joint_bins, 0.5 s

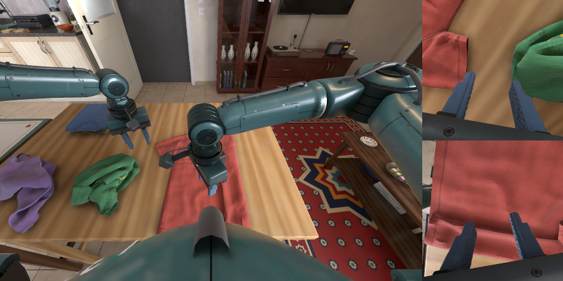R joints 95 14 -99 113 91 -81 -21, 330 11 893, 0 0 -100, 87 49 0, 44. L joints 112 45 -123 98 103 -71 -110, 479 244 900, 0 0 -100, -41 91 0, 45. Torso joints 350. Base. Head 0 45. Camera 111 0 1280, 71 0 -71, 0 -100 0

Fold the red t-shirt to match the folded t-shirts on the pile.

127 117 130 140 125 127 94 101 121 118 132 110 131 128 126 103 128 128 128 128 128 128
